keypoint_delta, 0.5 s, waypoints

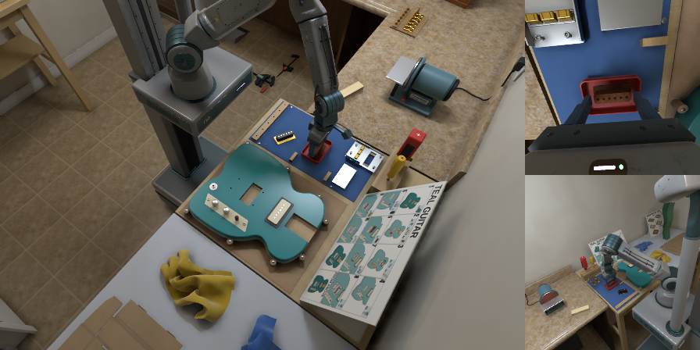R 210 951 660, 0 100 0, -59 0 -81, 76. Base. Camera 988, 1 87 49, 100 -1 0

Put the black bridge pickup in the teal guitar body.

R432478535531499489471500514 B500500500
